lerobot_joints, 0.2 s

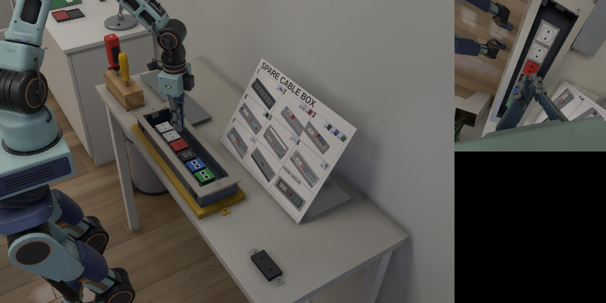R joints -42 35 -56 122 41 45 9, 427 -31 135, -1 -1 -100, 76 65 -1, 8. Torso joints 385. Base. Camera -25 -1100 974, 39 67 -64, 87 -50 0
{"j1.pos": -41.9, "j2.pos": 34.5, "j3.pos": -55.6, "j4.pos": 122.1, "j5.pos": 40.7, "j6.pos": 44.8, "j7.pos": 9.2, "grip.pos": 5, "t1.pos": 385.3, "forward.pos": 0.0, "left.pos": 0.0, "turn_left.pos": 0.0}

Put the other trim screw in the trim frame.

{"j1.pos": -49.6, "j2.pos": 34.2, "j3.pos": -55.9, "j4.pos": 122.0, "j5.pos": 40.7, "j6.pos": 45.5, "j7.pos": 16.8, "grip.pos": 0, "t1.pos": 384.7, "forward.pos": -0.1, "left.pos": 0.0, "turn_left.pos": 0.0}
